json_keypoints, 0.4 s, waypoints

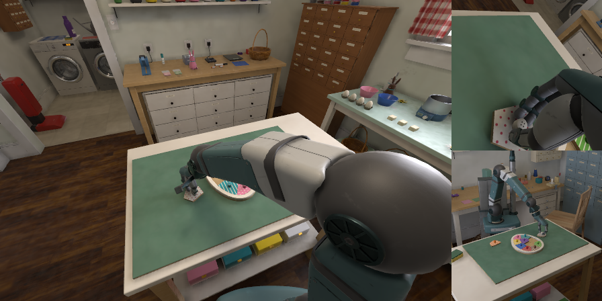R 427 295 37, -7 -5 -100, 80 60 -9, 14, tips 16 32 125, 24 61 126, 7 61 126. Base. Camera 24 173 574, 75 0 -66, 0 -100 0
{"arm": {"points": [436.0, 301.5, 156.2, 414.1, 285.1, 38.1, 440.8, 305.1, 35.1], "thumb": [15.5, 32.3, 124.7], "index": [23.8, 60.7, 125.9], "middle": [6.5, 60.9, 125.7]}, "base": [0.0, 0.0, 0.000]}

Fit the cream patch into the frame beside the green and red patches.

{"arm": {"points": [436.2, 301.2, 156.2, 419.5, 289.1, 37.5, 435.4, 301.1, 35.7], "thumb": [15.5, 37.1, 124.1], "index": [23.1, 56.2, 125.3], "middle": [6.6, 56.9, 125.2]}, "base": [-0.1, 0.0, 0.000]}
